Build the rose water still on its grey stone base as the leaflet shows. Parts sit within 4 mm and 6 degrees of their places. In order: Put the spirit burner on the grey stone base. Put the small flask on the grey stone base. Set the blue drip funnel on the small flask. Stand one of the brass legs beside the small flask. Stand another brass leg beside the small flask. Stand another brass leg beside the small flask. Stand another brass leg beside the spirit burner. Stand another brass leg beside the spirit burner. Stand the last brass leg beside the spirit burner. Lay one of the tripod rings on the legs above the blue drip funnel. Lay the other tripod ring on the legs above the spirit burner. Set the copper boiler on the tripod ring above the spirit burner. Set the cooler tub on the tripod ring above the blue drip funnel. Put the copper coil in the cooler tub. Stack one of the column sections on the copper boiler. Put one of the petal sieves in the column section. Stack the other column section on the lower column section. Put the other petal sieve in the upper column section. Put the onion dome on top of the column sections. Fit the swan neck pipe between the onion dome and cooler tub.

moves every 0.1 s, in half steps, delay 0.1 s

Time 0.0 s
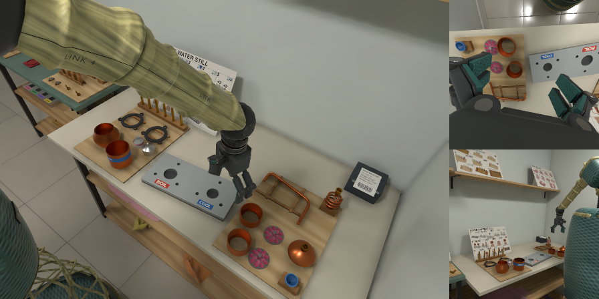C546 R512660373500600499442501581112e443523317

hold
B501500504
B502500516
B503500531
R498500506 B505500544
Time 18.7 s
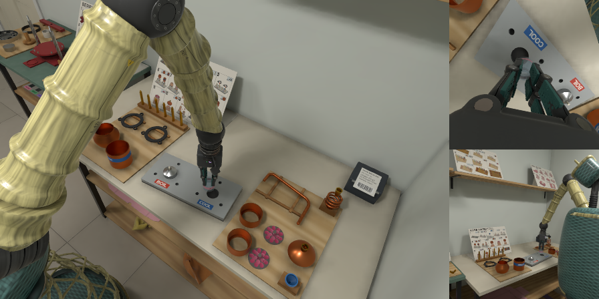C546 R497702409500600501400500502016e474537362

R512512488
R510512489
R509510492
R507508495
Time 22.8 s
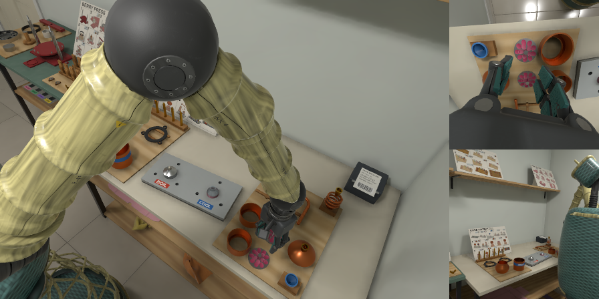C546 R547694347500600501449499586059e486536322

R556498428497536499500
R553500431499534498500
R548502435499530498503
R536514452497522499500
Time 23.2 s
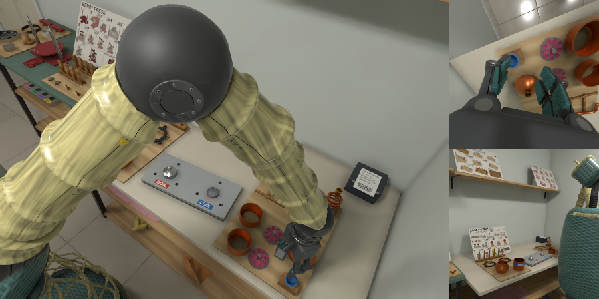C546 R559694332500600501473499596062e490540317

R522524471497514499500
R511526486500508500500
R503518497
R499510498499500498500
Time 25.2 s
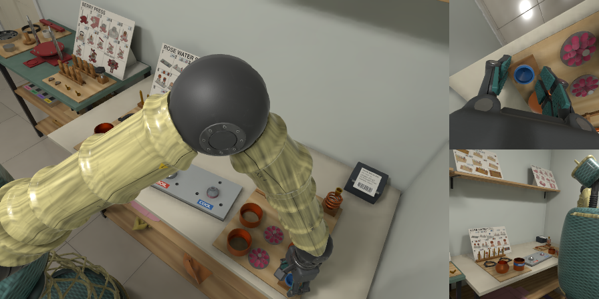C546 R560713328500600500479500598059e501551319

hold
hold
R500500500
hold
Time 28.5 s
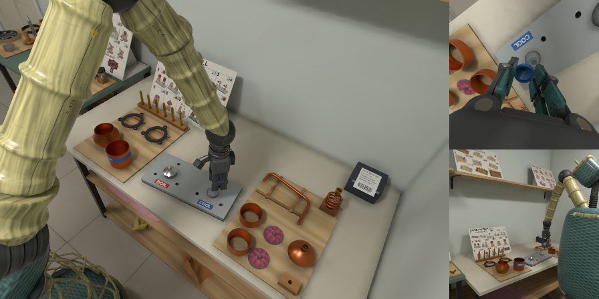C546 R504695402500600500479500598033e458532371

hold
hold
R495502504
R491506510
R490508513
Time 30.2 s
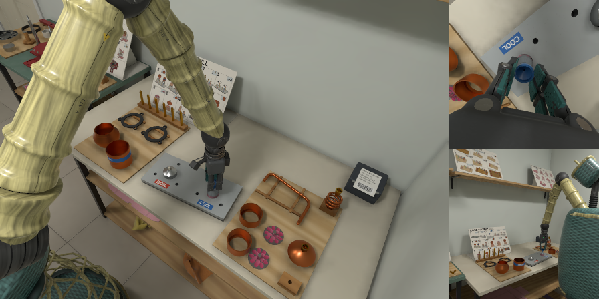C546 R500703407500600500479500598033e460537378

R500506500
R500504500
hold
hold
R500500500
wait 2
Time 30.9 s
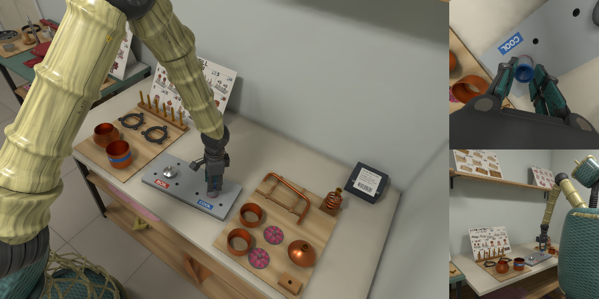C546 R500704407500600500479500598033e460537379

hold
R500500500500500500517
R498502501
R498504501
hold
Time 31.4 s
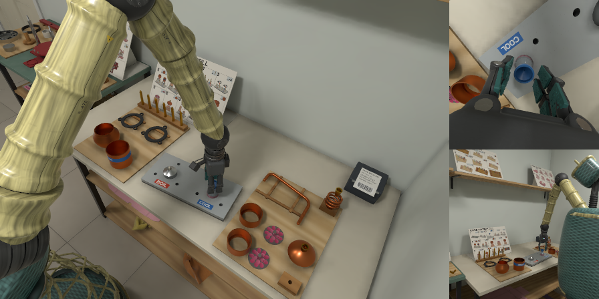C546 R500704407500600500479500598050e460538379

hold
hold
R500480500
R499462503
R494442511500494500500
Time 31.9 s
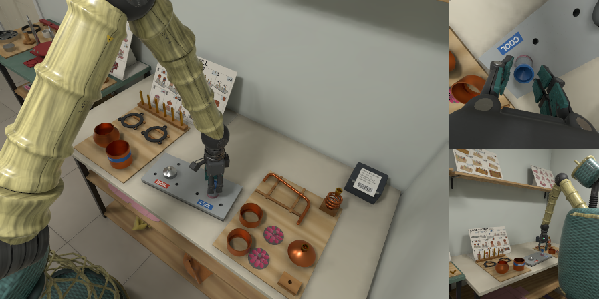C546 R500701407500600500479500598050e458535377

R488434523500486500500
R482446538500476500500
R478464553500468500503
R475482563500464500500
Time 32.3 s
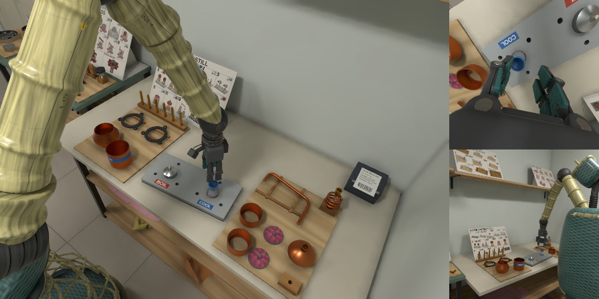C546 R497690414500600500466500594050e450529374

R472494565500464500500
R472496567500464500500
R471496567501464502500
R470496566501466502500
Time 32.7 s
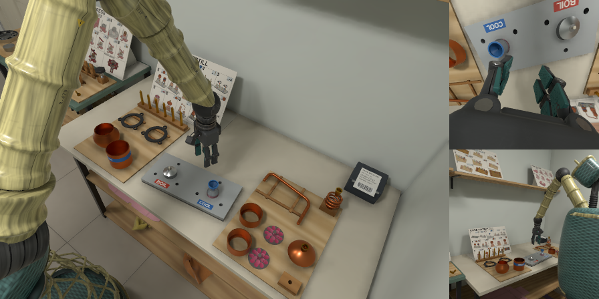C546 R491688428500600500441501581053e448531379

R470498566502466499500
R470498566502464499503
R471496567501464502500
R472496565501464502500
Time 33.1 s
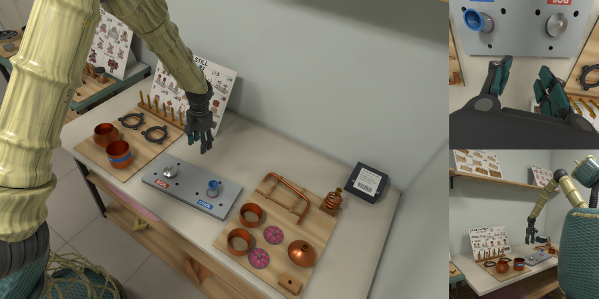C546 R485687443500600500421500562056e447534384

R473498564503464501500
R472498567502466499500
R471496567500466500500
R470496566500464500500
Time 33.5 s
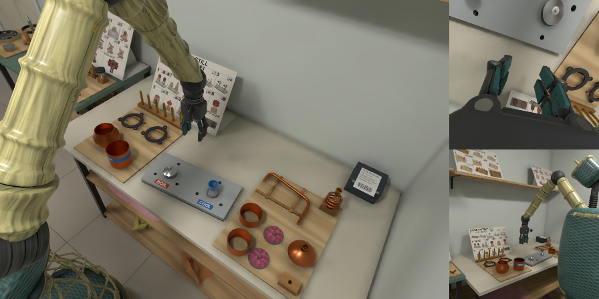C546 R479686458500600500408500539056e447538389

R472496565503464501503
R472498565503464501500
R472498567500464500504
R471498567500466500500
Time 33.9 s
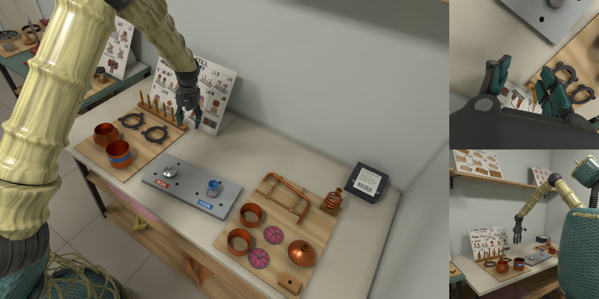C546 R472686473500600500401500511060e449543394

R470498566503466501500
R472496565503464501500
R473496564502464499500
R473500562502468499500
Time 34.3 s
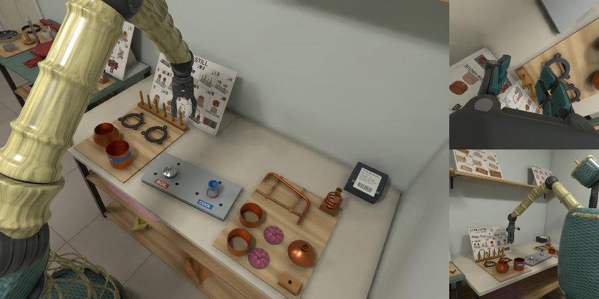C546 R466685487500600500401500484060e449549400

R476504554500472500500
R483514540501478502500
R489524525503486501500
R495524513502492499500
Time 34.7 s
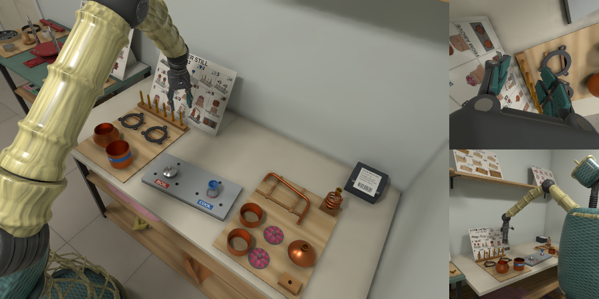C546 R462687498499600500406499465060e450556406

R497518503
R497510499
hold
hold
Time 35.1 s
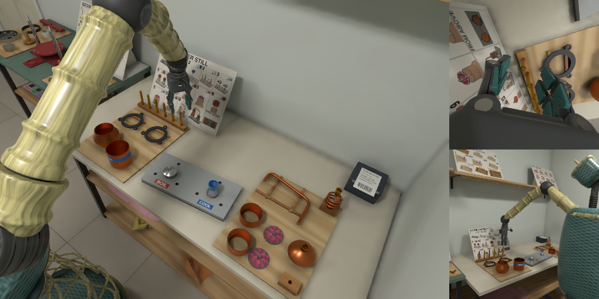C546 R461691499500600500407500462060e450557407

hold
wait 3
R502500499
hold
hold
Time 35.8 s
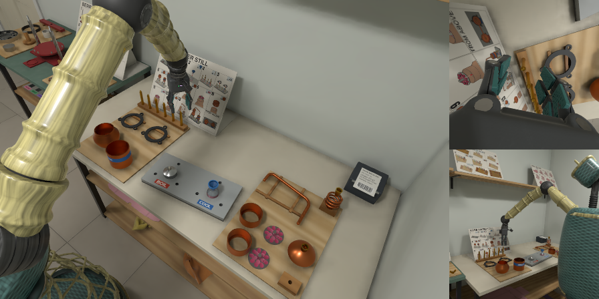C546 R461691499500600500407500463060e450557407

hold
R499516503500500500479
R499534507500500500474
R501554506
R501562502
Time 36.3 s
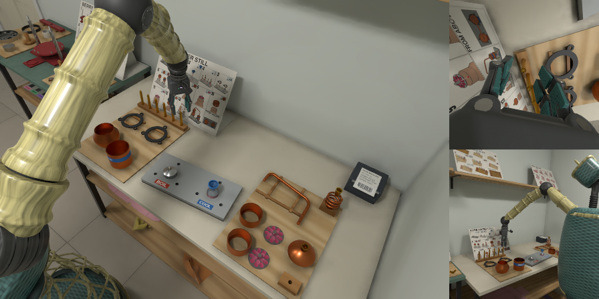C546 R461696500500600500407500463034e451562410

R499558498
R498548501
R498534501
R500522500
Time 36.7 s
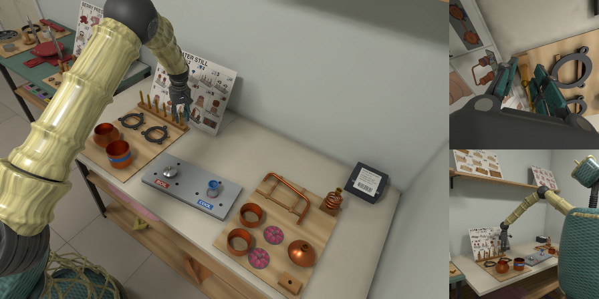C546 R461708500500600500407500463034e452568414

hold
R499500498
R497498499500500500466
hold
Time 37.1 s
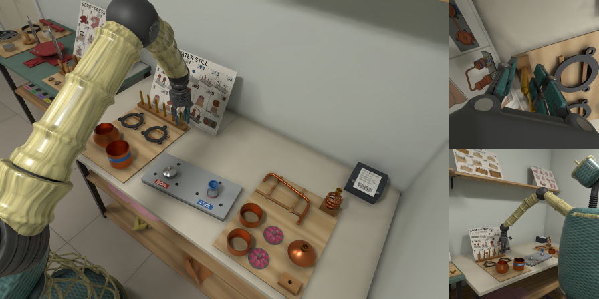C546 R461710500500600500407500463028e452569415

R500500500
hold
hold
hold
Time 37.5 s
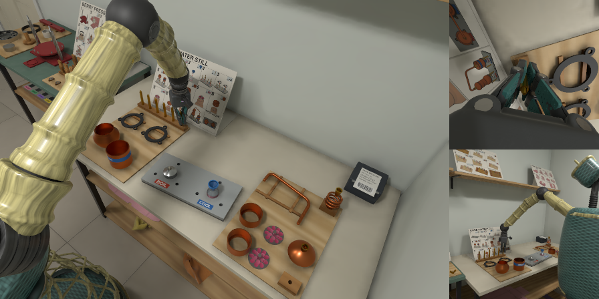C546 R461710500500600500407500463004e452569415

R500482500
R501460497500502500500
R506436489500506500500
R511426476500514500500
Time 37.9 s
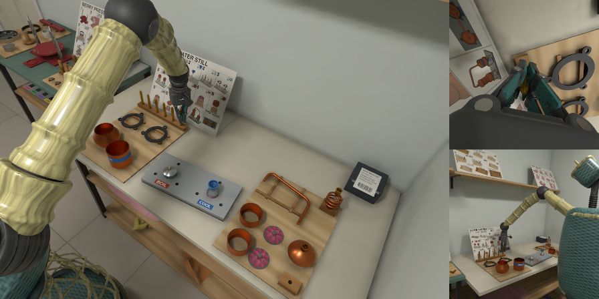C546 R461704499500600500407500464004e451564411

R521436458500524500500
R530458439498532501500
R539476429498536501500
R540488426498536501500
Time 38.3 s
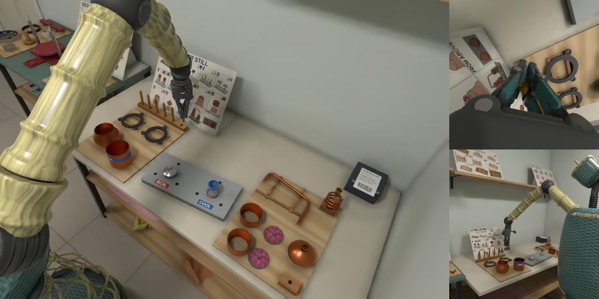C546 R467693489500600501401500483004e451552402

R537492425498536501500
R537492425497536499500
R539490424499536498500
R542490425499536498500
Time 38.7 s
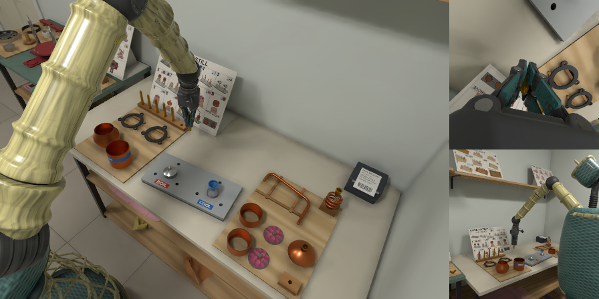C546 R477691470500600501401500514004e451544394

R539490424498538501500
R539492424498538501500
R537492425497536499500
R540490426499536498500
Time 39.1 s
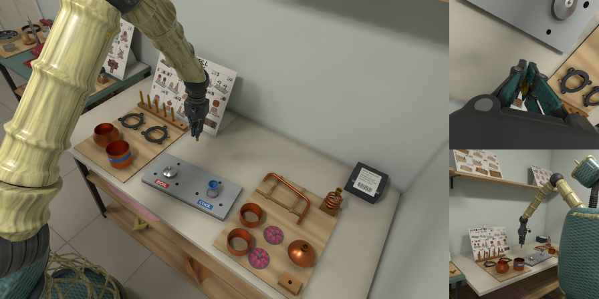C546 R485689455500600501408499539004e452538386

R540490426500536500500
R539492424498536501500
R539492424497536499500
R537490425497536499500
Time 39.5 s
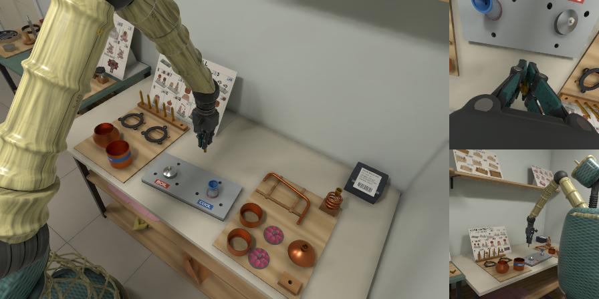C546 R493687438500600501422499563004e453533378

R537490425498536501500
R541492423500536500500
R541494423499536498500
R539494424497536499500
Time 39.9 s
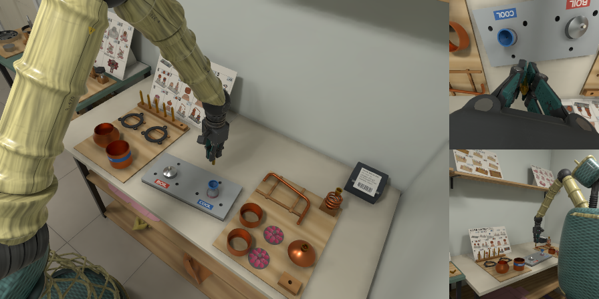C546 R502686421500600501443499582004e455530371

R536504428497536499500
R535520430497536499500
R531538445500534500500
R520552461500532500500
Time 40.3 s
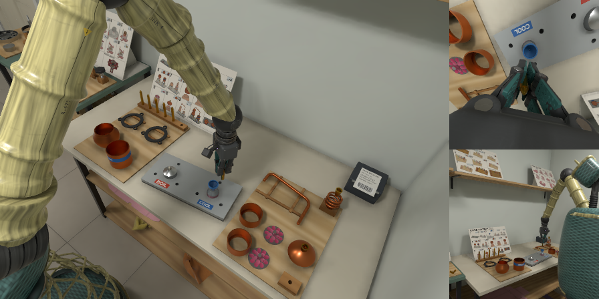C546 R510689405500600500468500595004e460531368

R510552478499526498500
R502544490499518498500
R498532496
R499522498500502500500
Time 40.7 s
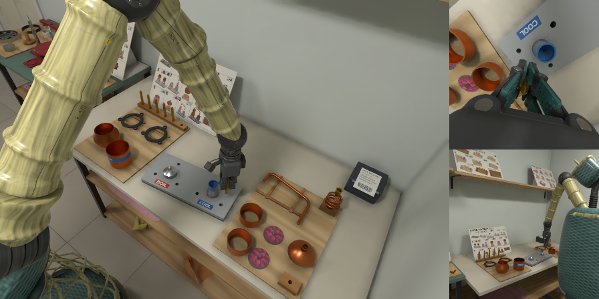C546 R512700401500600500484500599004e465537373

hold
hold
R498498501
hold
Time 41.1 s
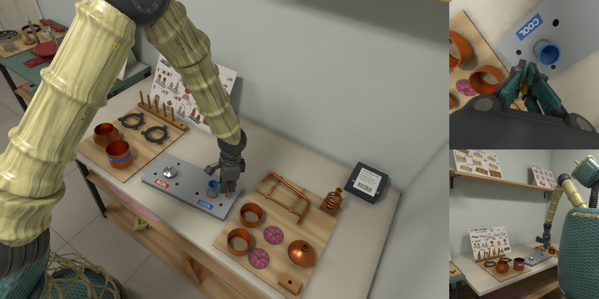C546 R512702401500600500485500599004e466538373

hold
R495502493
R490504487
R486506484
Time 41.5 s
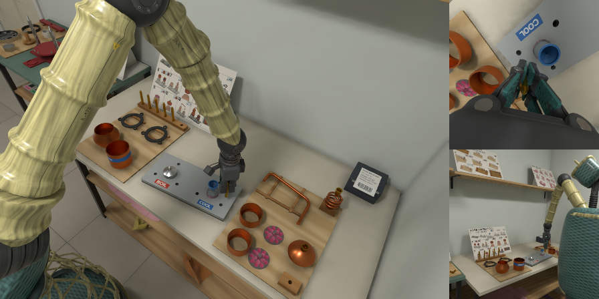C546 R511702400500600500485500599004e466537373

R486508484
R486510484
R488508483
R490506487
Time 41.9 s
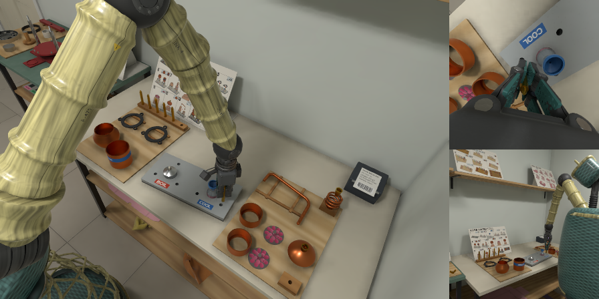C546 R509704396500600500484500599004e467538372

R492506492
R497508497
R499512498
R500512500
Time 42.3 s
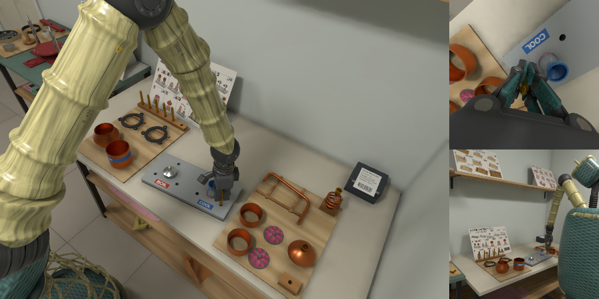C546 R508706395500600500485500599004e468539372

R500512500
R498514501
R498512501
R499508498
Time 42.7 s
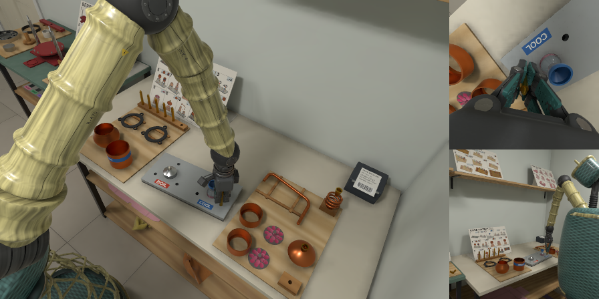C546 R508710395500600500485500599004e470541373

R499504498
hold
hold
R500502500500500500515
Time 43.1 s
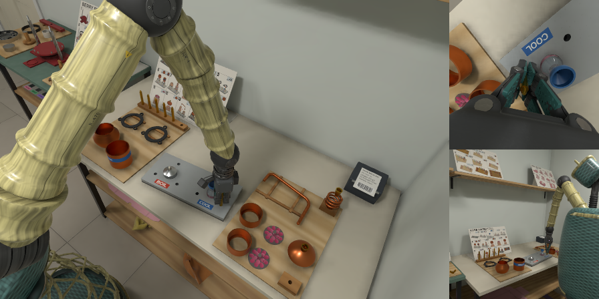C546 R508710395500600500485500599004e471541373

hold
hold
hold
hold
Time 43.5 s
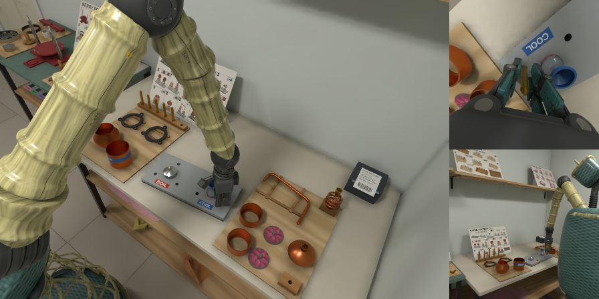C546 R508711395500600500485500599021e471541373

hold
hold
hold
R500480500
R498458501
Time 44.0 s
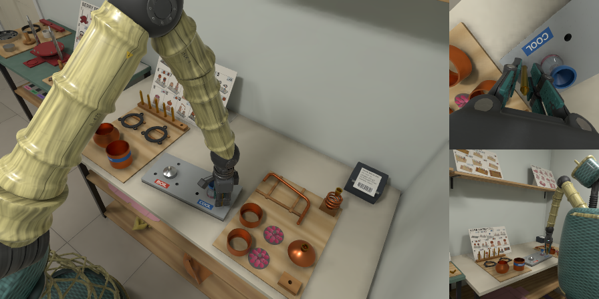C546 R508708395500600501485499599021e470540372

R498432501
R497414503
R493408514498494501500
R484416529498486501505
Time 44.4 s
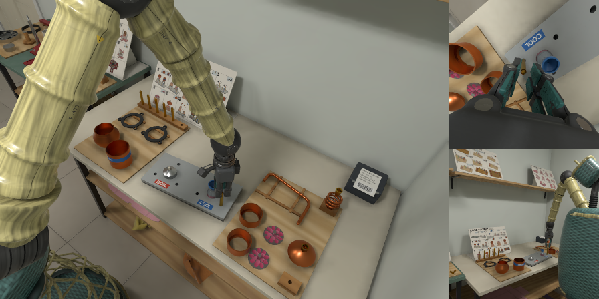C546 R507692396500600500483500598021e458529367

R475442552500476500500e457472491
R466470572500466500508e473490508
R460490579500464500500e479502522
R457500582500464500503e486508528
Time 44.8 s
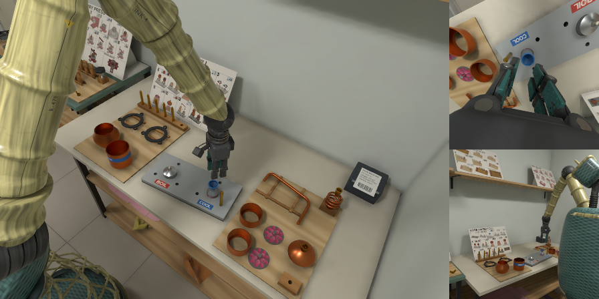C546 R500684410500600500461500592029e450526368

R457500582500464500500
R459500581501464502503
R460502579501464502500
R458502579503464501503
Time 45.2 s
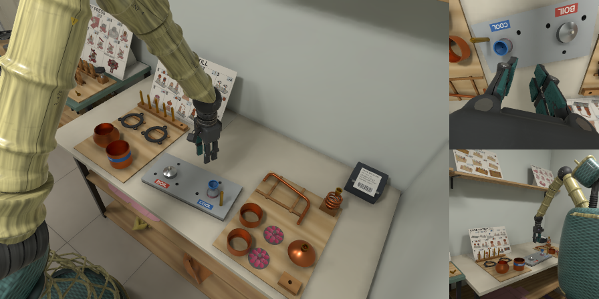C546 R491684428500600499437501578035e447528375

R456500580502464499500
R457500582500464500504
R459500581501466502500
R460502579503466501503
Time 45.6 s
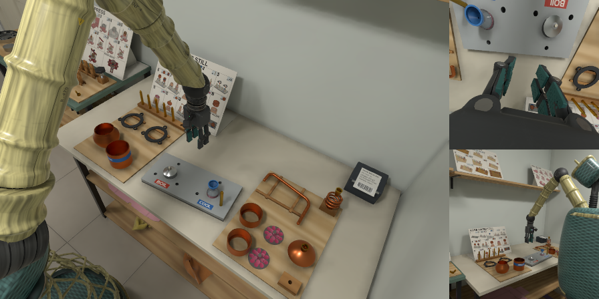C546 R482684446500600499418501558042e445532382

R460502579503464501500
R457500582503464501503
R457500582500464500500
R458500579500464500503
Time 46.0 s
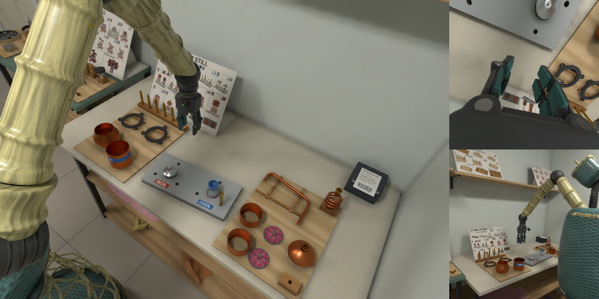C546 R473684464500600499406500533048e444537390

R458502579503464501500
R460502579503466501503
R459502581502464499500
R459500581502464499503
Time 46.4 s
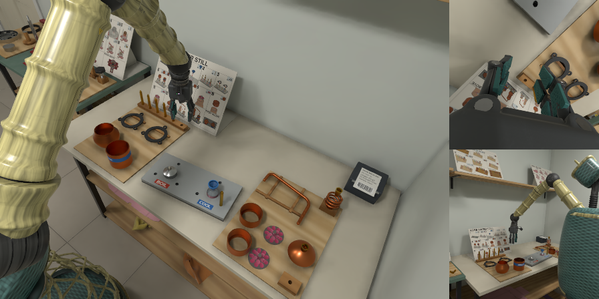C546 R464684482500600500400500506054e444544398

R458500579503464501500
R459502577501466502503
R462504573500468500500
R466506567502470499500
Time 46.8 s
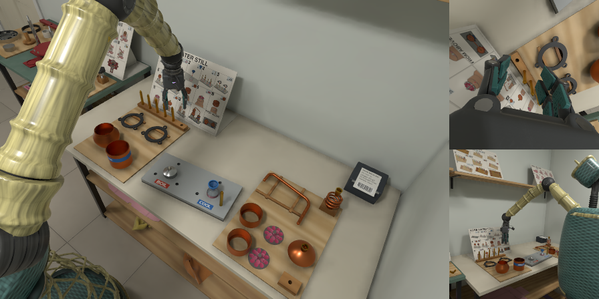C546 R455685499500600499402500479061e443552407

R474516551503478501500
R485526531502486499500
R493526514502492499500
R495520504
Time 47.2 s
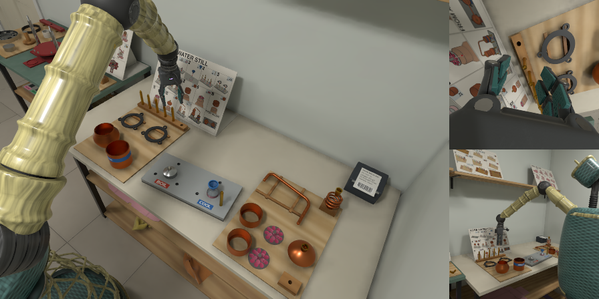C546 R451690507500600500406500467061e443559412

R498508501
hold
hold
hold
hold
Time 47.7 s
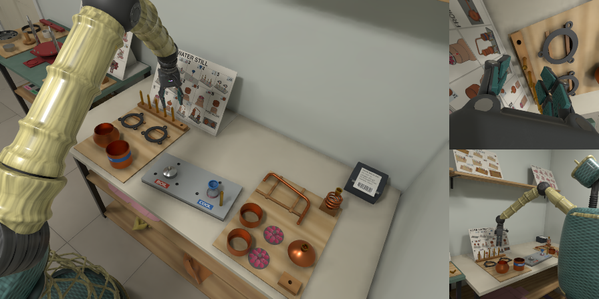C546 R451691507500600500406500467061e443560413

R498518501500500500478
R498538501500500500473
R498556501
R500562500
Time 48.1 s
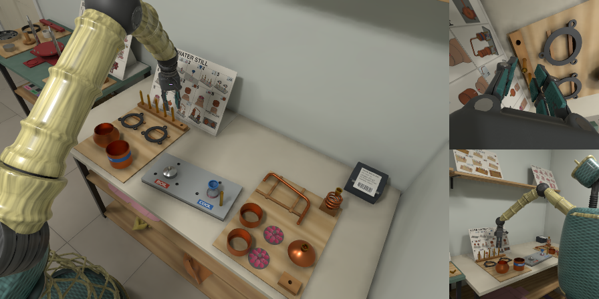C546 R451698507500600500406500467034e443564416

R499558498
R499546498
R500532500
R500520500
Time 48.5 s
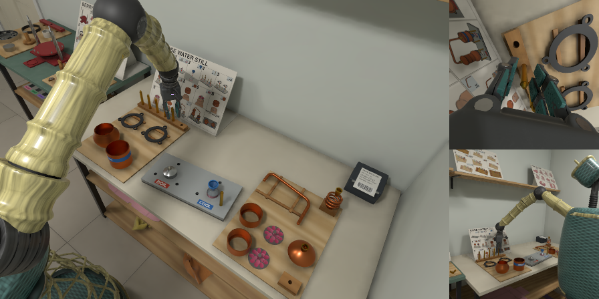C546 R451709507500600500406500467034e443570419

R500510500
hold
hold
R499500498500500500466
hold
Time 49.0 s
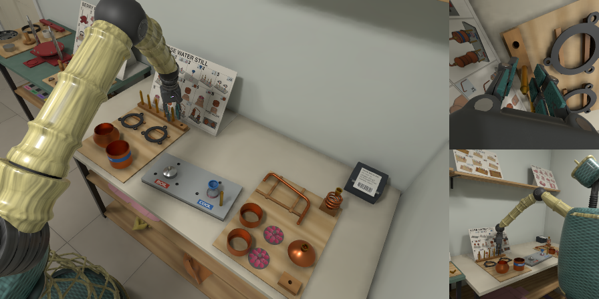C546 R451710507500600500406500467033e443571420

R500498500
hold
hold
hold
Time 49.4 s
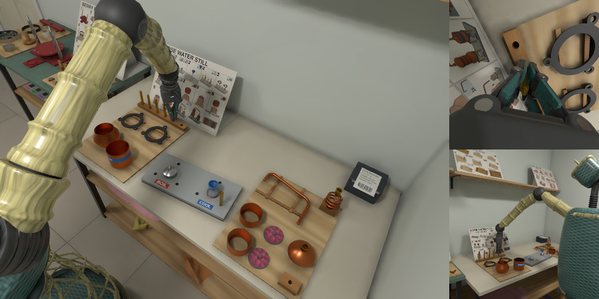C546 R451710507500600500406500467004e444571420

hold
hold
R500482500
R501460497
R504434485
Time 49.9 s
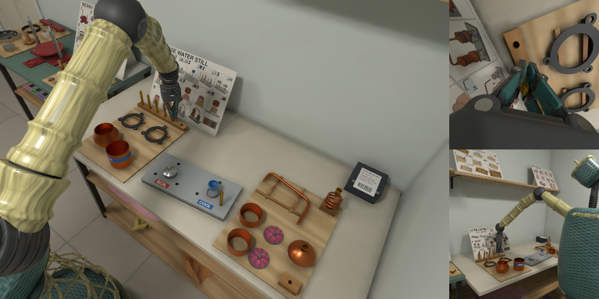C546 R451705507500600500406500467004e443568418

R510424467500502500500
R521442438500504500500
R530470413498506501500
R534490402498506501500
